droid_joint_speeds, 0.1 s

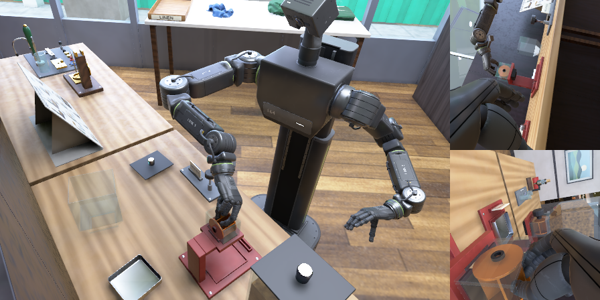R joints 86 22 -90 97 53 -44 -2, 575 72 200, 59 0 -81, 14 98 10, 10, tips 13 28 104, 19 50 105, 6 51 106, -9 35 49, -18 34 45. L joints -55 11 48 120 -61 63 54, 227 374 39, 72 -3 -69, -40 80 -45, 81, tips 13 10 103, 18 -89 104, 3 -90 105, -11 -90 102, -24 -88 86. Torso joints 687. Camera 998 377 880, -62 -45 -64, -62 78 5

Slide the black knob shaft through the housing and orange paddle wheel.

[0.00, 0.00, 0.00, 0.00, 0.00, 0.00, 0.00, 0.83, 0.000, 0.000, 0.000, 0.000, 0.000, 0.000, 0.000, 0.000, 0.000, 0.000, -0.005, 0.021, 0.009, -0.011, 0.019, 0.00, 0.00, 0.00, 0.00, 0.00, 0.00, 0.00, 0.00, 0.000, 0.000, 0.000, 0.000, 0.000, 0.000, 0.000, 0.000, 0.000, 0.000, 0.000, 0.000, 0.000, 0.000, 0.000, 0.000]
